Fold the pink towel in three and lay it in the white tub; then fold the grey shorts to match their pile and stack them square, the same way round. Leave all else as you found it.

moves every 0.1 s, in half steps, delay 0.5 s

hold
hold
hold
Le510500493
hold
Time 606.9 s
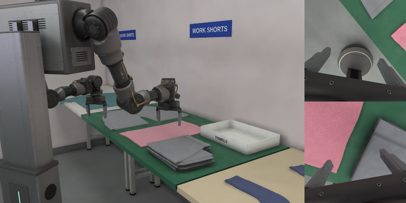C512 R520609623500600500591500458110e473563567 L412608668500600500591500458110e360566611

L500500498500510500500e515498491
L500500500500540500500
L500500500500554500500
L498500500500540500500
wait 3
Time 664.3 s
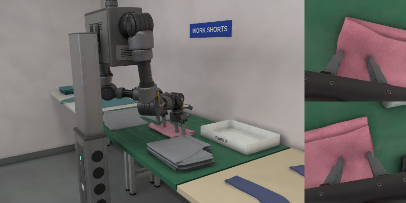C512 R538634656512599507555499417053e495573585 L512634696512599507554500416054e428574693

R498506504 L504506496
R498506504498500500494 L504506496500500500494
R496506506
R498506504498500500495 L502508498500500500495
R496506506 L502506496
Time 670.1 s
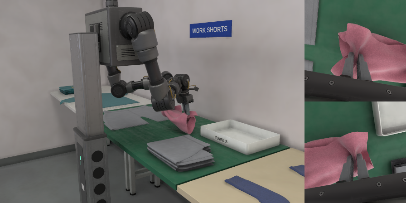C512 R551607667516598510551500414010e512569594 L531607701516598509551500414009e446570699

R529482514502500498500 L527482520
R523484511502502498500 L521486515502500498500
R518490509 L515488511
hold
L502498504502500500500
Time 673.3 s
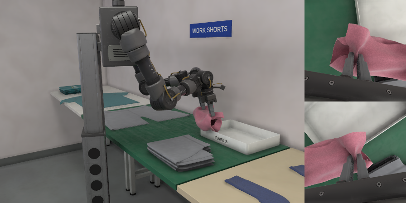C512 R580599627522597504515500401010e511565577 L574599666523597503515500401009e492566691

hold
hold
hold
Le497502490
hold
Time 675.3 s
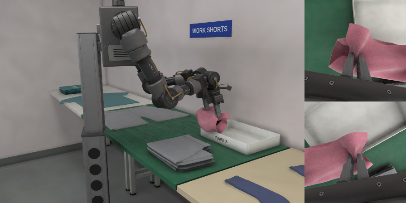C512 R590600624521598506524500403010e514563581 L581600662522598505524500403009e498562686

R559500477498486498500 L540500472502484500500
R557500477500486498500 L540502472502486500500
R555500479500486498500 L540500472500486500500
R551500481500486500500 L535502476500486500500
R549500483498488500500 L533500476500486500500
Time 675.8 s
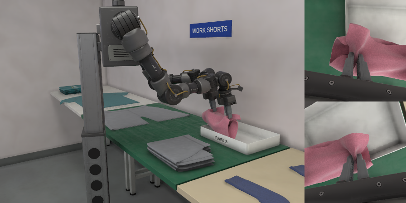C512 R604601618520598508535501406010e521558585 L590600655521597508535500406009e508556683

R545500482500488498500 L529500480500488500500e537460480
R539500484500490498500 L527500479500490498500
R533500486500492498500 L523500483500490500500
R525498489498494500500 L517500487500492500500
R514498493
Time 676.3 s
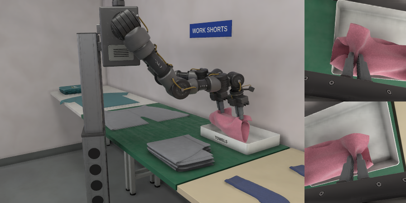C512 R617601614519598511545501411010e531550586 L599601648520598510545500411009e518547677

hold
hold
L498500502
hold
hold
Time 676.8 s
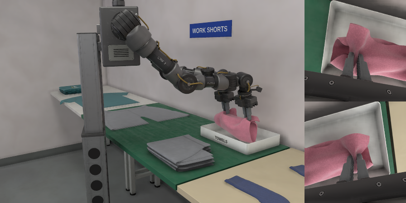C512 R624601611519598512550501414010e538544586 L604601645519597511550500414009e524539673

hold
hold
hold
hold
R500500500
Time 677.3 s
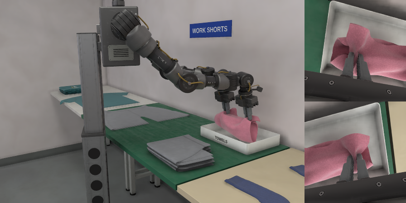C512 R624601611519598511550500414010e538544586 L604601645520597511550500414009e524539673

hold
R500502500
L498502502
R498502500
R498502500 L498504502
R498504500e496510500 Le502506500
R500504500e498510500 L498504500
R500504500 L498504502
R500504500 L498504502
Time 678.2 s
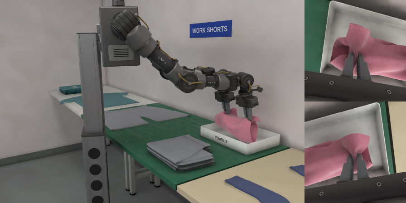C512 R624601611519598511550500414010e538544586 L604601645520597511550500414009e524539673

L498506502
R498506500e498510500 L498508502e500506498
R500506500e498514500 L498506500e500510498
R500508500e498514500 L498506500e500510500
R500506500e498510500 L500506500e500506500
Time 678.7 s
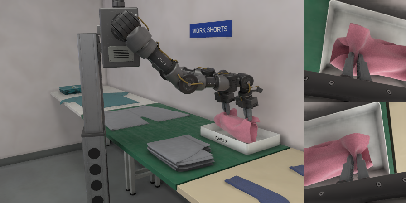C512 R624602611519598511550500414010e538545586 L604602645520597511551500414009e524541673

R500508500e498508500 L500508502e500506500
R498508500e498510500 L498508502e500506500
R500508500e498510500 L498508502e500508500
R500508500e498510500 L498508502e500508500
R500508498e498512500 L498510502e500508498
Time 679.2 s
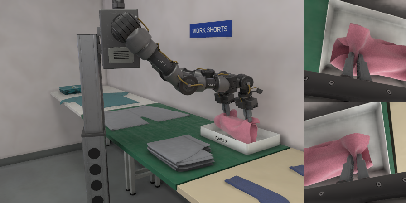C512 R624604611519598511550500414010e538547586 L604604644520597511551500414009e524542673

R500508498e498512498 L498510502e500508498
R500510500e498512498 L498510500e500508498
R500510500e498512500 L498510500e500510500
R500510500e498512500 L500510500e500510500
R500510500e498512500 L500510502e500510500
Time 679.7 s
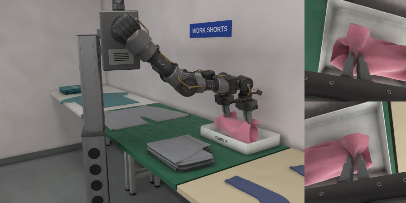C512 R624606611519598511550500414010e538549586 L604606645520597511551500414009e524544673

R500510498e498512498 L500510502e500510500
R500510498e498512498 L498510502e500510500
R500510498e498514500 L498512502e500510500
R500512500e498514500 L498512500e500512500
R500512500e498514500 L498512502e500512498
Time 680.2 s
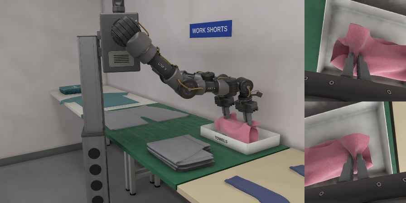C512 R624608611519598511550500414010e538552586 L604608645520597511551500414009e524547673

R500512500e500512498 L500512502e500510498
R500512498e500512498 L498512502e500510498
R500512498e500514500 L498512500e502510500
R500512498e498514500 L498512500e500512500
R500512500e498514500 L500512502e502512500
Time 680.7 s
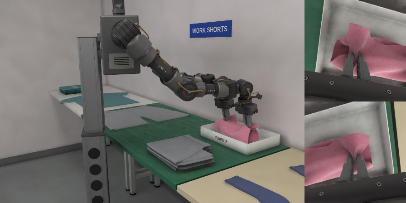C512 R624611611519598511550500414010e538555586 L604611644520597511551500414009e524550673

R500510500e500514498 L500512502e500512498
R502510500e500514498 L498512502e500512500
R502510500e500512500 L498512500e500512500
R500512498e498514500 L498512500e500512500
R500512500e498514500 L500512502e500510498
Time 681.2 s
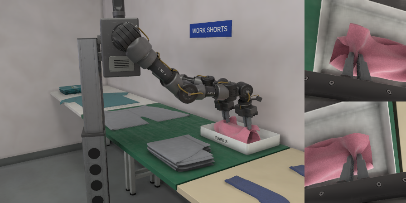C512 R624614611519598511550500414010e538558586 L604614645520597511551500414009e524553673

R500512500e498514498 L500512502e500510498
R500512500e500512500 L498512500e500510500
R500512498e498514500 L498512500e500510500
R500512498e498514500 L498510502e500510500
R500510500e498514498 L500510502e500510500
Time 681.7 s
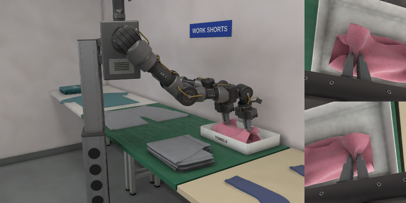C512 R624617611519598511550500414010e538561586 L604617645520597511551500414009e524556673

R500510500e500512498 L500510502e500510500
R500510498e500512500 L498512500e500510500
R500510498e500512500 L498510500e500510500
R500510500e500512500 L498510500e500510500
R500510500e500512500 L500510502e500510498
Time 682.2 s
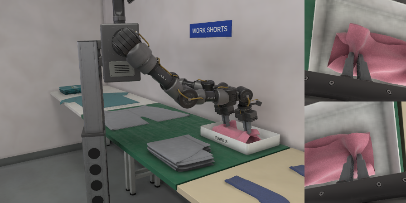C512 R624620611519598511550500414010e538564586 L604620645520597511551500414009e524559673

R502510500e500510500 L500510502e500508498
R502508500e500510500 L500510502e500508500
R500508498e500510498 L498508500e500508500
R500508498e498510498 L498508502e500508500
R500508498e498510498 L498508500e500508500
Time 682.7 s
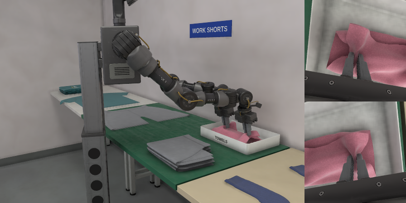C512 R624623611519598511550500414010e538566586 L604623644520597511551500414009e524561673

R500508500e498510500 L498508502e500508500
R500508500e498510500 L500508502e500506500
R500508500e498508500 L500508502e500506498
R500506500e500508500 L500506500e500504498
R500506498e500506500 L498506500e500506500
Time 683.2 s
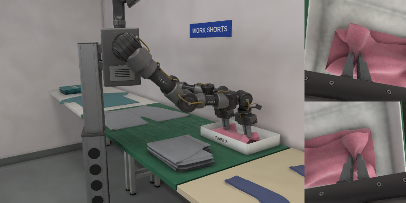C512 R624625611519598511550500414010e538569586 L604625645520597511551500414009e524563673

R500504498e500506498 L498506500e500504500
R500504500e500506498 L498506502e500504500
R500504500e500506498 Le500504500
R500506500e500506500 L500504502
L500504502
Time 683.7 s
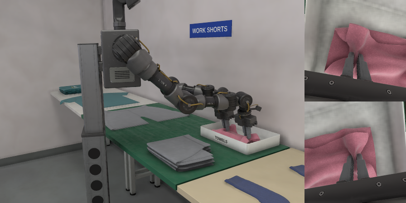C512 R624627611519598511550500414010e538570586 L604627645519597511551500414009e524565673

R500504498 L500504500
L498502500
R500502498 L498502500
R500502500
L500502502
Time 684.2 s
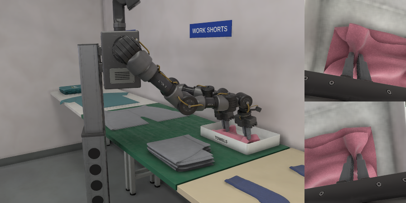C512 R624628611519598511550500414010e538572586 L604628645520597511551500414009e524566673

hold
hold
hold
R500504498 L498502500
R500506498 L498506500500500502500
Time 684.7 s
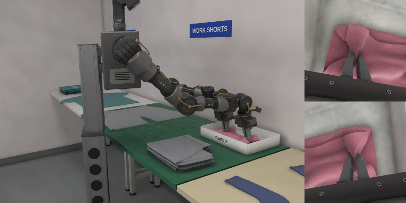C512 R624629611519598511550500414010e538572586 L604629645520597511551500414009e524566673

R500510498 L498510502
R500510500498498502500 L500512502500500504500
R500512500 L500512502
R502512500498500502500 L500512500500498504500
R500514498498500502500 L500512502
R500512498 L500512502
R500510498498500502500 L498512504500500502500
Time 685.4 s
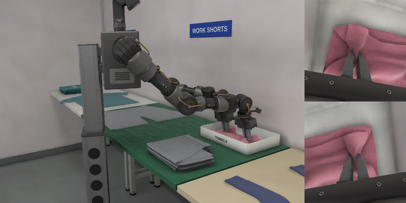C512 R624630611519598511550500414010e538571586 L604630645519598511550500414009e524566672

hold
hold
hold
R500506500 L498510502
L498508502
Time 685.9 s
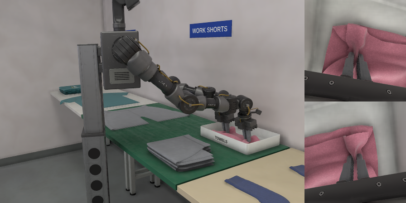C512 R624632611518598510551500414010e540570586 L604631644517598510551500414009e526564671

R500504500 L498506502
hold
R500506500498500502514 L498508504500500502514
L498510504500500502503
R500506498500500500509 L498510504500500502509
R502504496 L498504504
R502502494 L498498506500500500510
R504502492498500500503 L496502508
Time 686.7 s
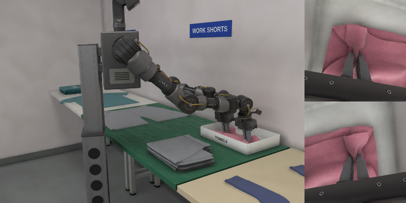C512 R624632611517598510551500414010e540570586 L604631644517598510551500414009e526564671

R504502492498500500512 L498502508500500500507
R504502492 L496502508
R504502492500500500517 L496500506500500500506
R502502494 L496502506
R504502494500500500506 L496502508500500500506
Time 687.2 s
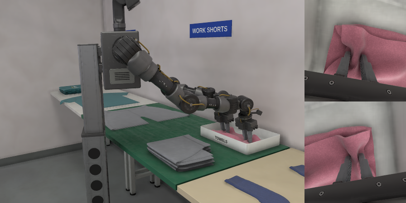C512 R624632610517598510551500414019e540569586 L603632646517598510551500414024e525566672

R504502492 L496502508
R504502492500500500507 L498502508500500500506
R504502492 L498502508
R504502492500500500506 L498502508500500500507
R504502492 L496502508
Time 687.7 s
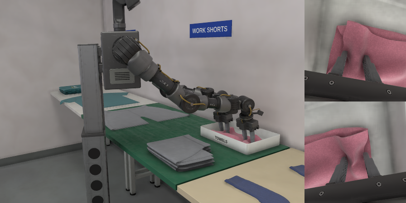C512 R625632608517598510551500414043e541569585 L602632647517598510551500414043e523568674

R504502494 L496502506
hold
hold
hold
R502498500 L500498500
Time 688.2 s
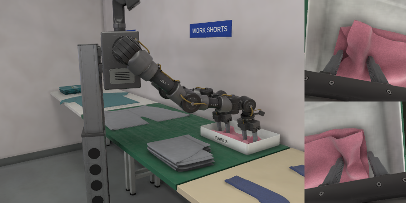C512 R626632606517598510551500414056e542568584 L602632649517598510551500414056e522569675

R500488500e500490500 L500486500e502486498
R500470500e500472500 L500470500e502468498
R500454500e500454500 L500454500e502452498
R500440500e500450500 L498442500e502448498
R500436500e500450500 L498436500e502448500
R500440500e500452500 L500440500e502450500
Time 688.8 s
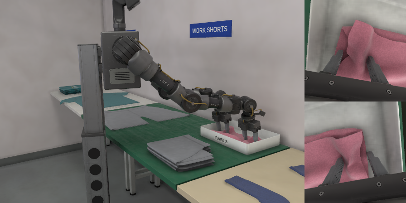C512 R627631606517598510551500414056e542567584 L601631649517598510551500414056e522570676

R500448500e500452500 L502448500e502450498
R500454500e500452500 L500454500e502450498
R500454500e502450500 L500454500e502450498
R500452500e502450500 L500452500e502450498
R500458500e502450500 L500458500e502450498
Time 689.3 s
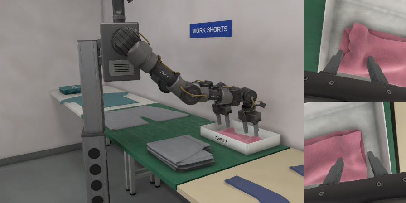C512 R627619606517598510550500414056e542558584 L601619649516598510551500414056e522560676

R500472500e502458500 L498472500e502458498
Re502478500 Le502478498
hold
hold
L502498500
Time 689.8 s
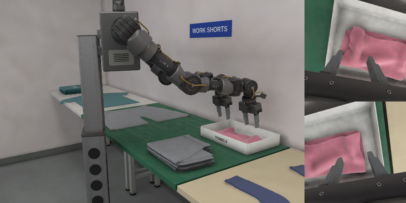C512 R627607606517598510551500414056e542544584 L601607649517598510551500414056e522546676

hold
R498498502500498500503 L498498500500500500497
R490498497 L492498494
R478500495500500502494 L485498485500500502496
R466500490 L475500477
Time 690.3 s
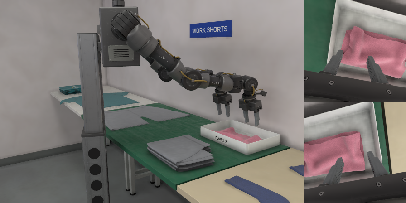C512 R627606606517598510550500414056e542541584 L601606649516598510551500414056e522543676

R459500488498500504500 L470498470498500504500
R468498490 L475500477
Le500500500
R498500500
R500502500500500500489 L502500504500500500496e513490511
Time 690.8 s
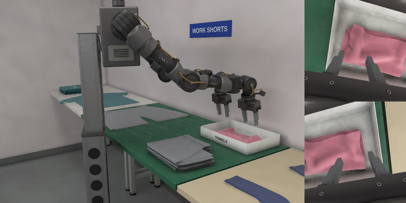C512 R624605605516598510551500414059e539545583 L599605647516598510551501414050e520545675

R488502497500500502500 L492500494e508496504
R470500490 L479498481498500502500
R466498490498500502500 L473498474
R478496493 L483498483e500498496
Le514486503
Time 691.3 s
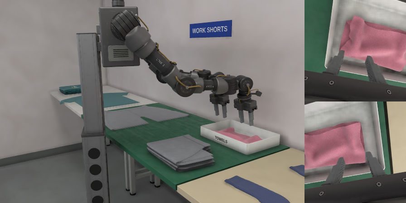C512 R620605604515598509551500414046e535549582 L596606644515599509551500414047e520545675

Le520482507
R494504500500500502497 L496502498500500502496
R478500493 L483500485
R468498490500500502507 L475496477498500502500e495504490
R476498491 Le502496494
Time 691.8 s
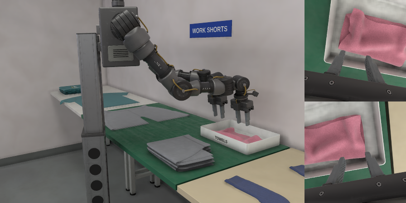C512 R614605602514599508551499414046e531552581 L592605640514599509551500414046e520545675

L494498494
R496502500500500502497 L496502498500500502500e510490499
R488500497498500502500 L490502491
R480498495 L487500487500500502503
L487498489
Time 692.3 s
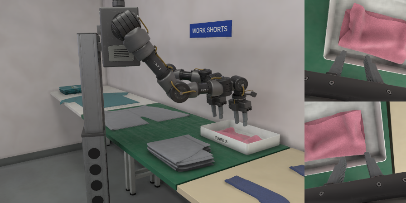C512 R610605601513599508551500414043e528555580 L589605638513599508551500414042e520544674

hold
L498500500500500500495
hold
hold
R498500500
